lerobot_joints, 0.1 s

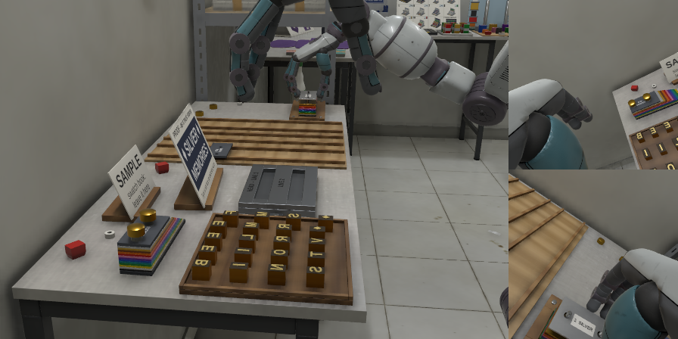R joints 32 39 19 113 44 -87 1, 635 -513 75, 2 1 -100, 100 2 2, 45, tips 21 24 154, 30 89 155, 5 90 154. L joints 61 95 -24 127 72 -70 50, 580 468 291, 0 0 -100, -98 -20 0, 119, tips 22 14 152, 30 -130 154, 6 -130 154. Torso joints 442. Base. Camera 545 1114 415, 14 -93 -34, -99 -15 0
{"right_j1.pos": 31.9, "right_j2.pos": 39.3, "right_j3.pos": 18.9, "right_j4.pos": 113.2, "right_j5.pos": 44.1, "right_j6.pos": -86.5, "right_j7.pos": 0.6, "right_grip.pos": 38, "right_thumb_x.pos": 21.1, "right_thumb_y.pos": 23.9, "right_thumb_z.pos": 153.6, "right_index_x.pos": 29.7, "right_index_y.pos": 88.9, "right_index_z.pos": 154.6, "right_middle_x.pos": 5.4, "right_middle_y.pos": 89.5, "right_middle_z.pos": 154.1, "left_j1.pos": 60.6, "left_j2.pos": 95.1, "left_j3.pos": -23.7, "left_j4.pos": 126.9, "left_j5.pos": 72.3, "left_j6.pos": -70.3, "left_j7.pos": 49.9, "left_grip.pos": 100, "left_thumb_x.pos": 21.6, "left_thumb_y.pos": 13.5, "left_thumb_z.pos": 151.9, "left_index_x.pos": 29.9, "left_index_y.pos": -129.7, "left_index_z.pos": 153.6, "left_middle_x.pos": 5.8, "left_middle_y.pos": -130.2, "left_middle_z.pos": 154.5, "t1.pos": 442.0, "forward.pos": 0.0, "left.pos": 0.0, "turn_left.pos": 0.0}

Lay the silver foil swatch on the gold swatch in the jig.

{"right_j1.pos": 31.2, "right_j2.pos": 38.9, "right_j3.pos": 18.8, "right_j4.pos": 112.9, "right_j5.pos": 43.7, "right_j6.pos": -85.5, "right_j7.pos": 0.2, "right_grip.pos": 35, "right_thumb_x.pos": 21.1, "right_thumb_y.pos": 24.9, "right_thumb_z.pos": 153.6, "right_index_x.pos": 29.6, "right_index_y.pos": 87.4, "right_index_z.pos": 153.9, "right_middle_x.pos": 5.5, "right_middle_y.pos": 88.6, "right_middle_z.pos": 153.8, "left_j1.pos": 60.6, "left_j2.pos": 95.2, "left_j3.pos": -23.7, "left_j4.pos": 126.9, "left_j5.pos": 72.3, "left_j6.pos": -70.3, "left_j7.pos": 49.9, "left_grip.pos": 100, "left_thumb_x.pos": 21.6, "left_thumb_y.pos": 13.5, "left_thumb_z.pos": 151.9, "left_index_x.pos": 29.9, "left_index_y.pos": -129.7, "left_index_z.pos": 153.6, "left_middle_x.pos": 5.8, "left_middle_y.pos": -130.2, "left_middle_z.pos": 154.5, "t1.pos": 442.0, "forward.pos": 0.1, "left.pos": -0.1, "turn_left.pos": 0.0}
